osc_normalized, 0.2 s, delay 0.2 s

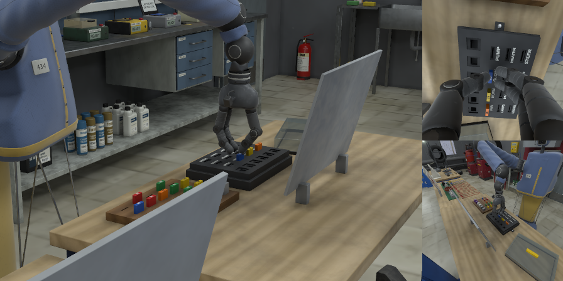R 739 -54 85, -1 1 -100, -97 22 1, 9, tips 0 -16 176, 15 15 178, -15 15 178. Base. Camera 1142 -1852 624, -25 93 -27, 97 26 1

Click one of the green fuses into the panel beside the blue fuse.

[-0.180, -0.283, 0.001, -0.010, -0.006, -0.013, 0.84, 0.000, -0.006, 0.006, 0.000, 0.000, 0.000, 0.000, 0.000, 0.000, 0.000, 0.000, 0.000]
